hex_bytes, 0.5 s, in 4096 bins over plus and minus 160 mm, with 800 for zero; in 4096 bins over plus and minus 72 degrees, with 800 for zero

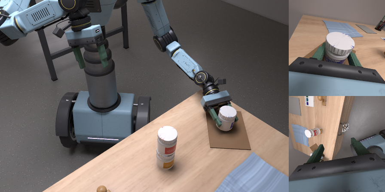R -173 523 738, 21 93 -29, -87 31 38, 88. L 319 787 723, 32 25 -91, -94 0 -33, 63. Camera 838, 0 67 74, 100 1 0

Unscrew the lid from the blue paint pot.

8227C8A2771C7D299534595CBC06C46DE80884B83C
